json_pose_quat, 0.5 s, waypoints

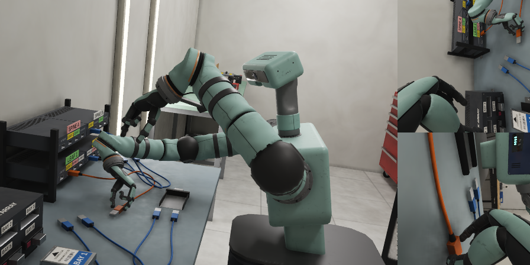R 541 65 17, 7 59 -81, -99 12 0, 15, tips 13 20 105, 13 59 106, 5 37 62. L 446 345 314, 28 41 -87, -82 57 0, 26, tips 13 -13 105, 13 -66 106, 5 -37 62. Base. Camera 204 1256 561, 10 -97 -23, -98 -13 11
{"right": {"position": [0.541, 0.065, 0.017], "rotation": [0.231, -0.630, 0.712, 0.208], "gripper": 0.015, "thumb": [0.013, 0.020, 0.105], "index": [0.013, 0.059, 0.106], "middle": [0.005, 0.037, 0.062]}, "left": {"position": [0.446, 0.345, 0.314], "rotation": [0.227, -0.449, 0.856, 0.120], "gripper": 0.026, "thumb": [0.013, -0.013, 0.105], "index": [0.013, -0.066, 0.106], "middle": [0.005, -0.037, 0.062]}, "base": [0.000, 0.000, 0.000]}

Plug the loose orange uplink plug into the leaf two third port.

{"right": {"position": [0.541, 0.065, 0.013], "rotation": [0.231, -0.631, 0.711, 0.208], "gripper": 0.000, "thumb": [0.013, 0.025, 0.104], "index": [0.013, 0.051, 0.105]}, "left": {"thumb": [0.012, -0.013, 0.105], "index": [0.013, -0.065, 0.106]}}
